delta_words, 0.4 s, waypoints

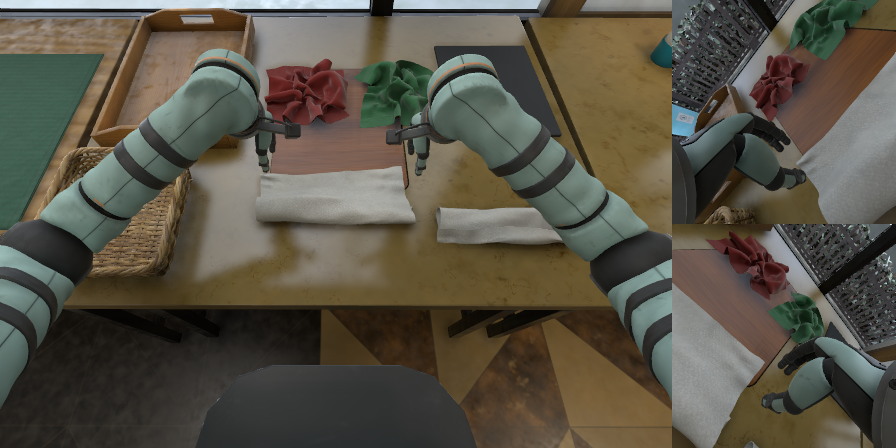R 141 460 367, 4 98 -17, 0 17 99, 39, tips 13 14 105, 18 66 106, 4 66 106. L -122 462 376, -2 98 -19, 0 -19 -98, 38, tips 12 -14 105, 18 -65 106, 3 -65 105. Base. Head 0 52. Camera 542, 0 89 46, 100 0 0

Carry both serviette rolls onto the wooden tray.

R right 69 up 5 near 27 tipaway 3 ccw 1 tipright 4 open 31t500484500i500515500m500515500 L right 16 near 13 tipaway 2 cw 1 tipleft 2 open 37t500519500i500482500m500482500 B500501499 E500500
